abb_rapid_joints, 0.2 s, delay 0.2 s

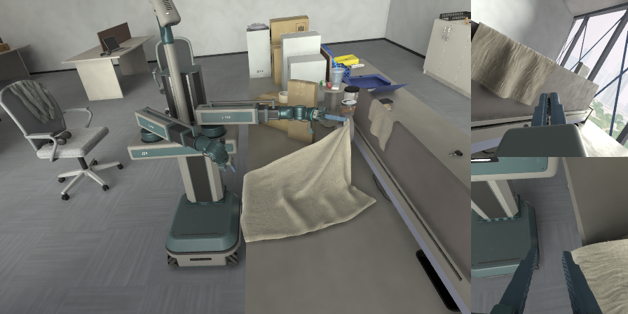R joints -47 92 63 31 -107 64, 293 267 58, -56 12 -82, 20 98 0, 37. L joints 82 28 37 99 -37 -65, 277 803 276, 69 72 10, 57 -62 53, 3. Torso joints 514. Camera 1442 432 848, -84 -10 -53, -5 99 -10
T_ROB_R: MoveAbsJ [-47.3,91.6,62.9,31.0,-107.1,63.8], vmax, fine, tool0;
T_ROB_R: g_MoveTo 37.0;
T_ROB_L: MoveAbsJ [82.3,28.2,36.8,99.4,-36.6,-65.3], vmax, fine, tool0;
T_ROB_L: g_MoveTo 2.6;
Set_torso [514.1];

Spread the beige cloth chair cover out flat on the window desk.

T_ROB_R: MoveAbsJ [-48.8,92.1,63.5,31.5,-106.2,65.2], vmax, fine, tool0;
T_ROB_L: MoveAbsJ [79.9,41.1,49.6,118.5,-38.2,-78.1], vmax, fine, tool0;
T_ROB_L: g_MoveTo 0.0;
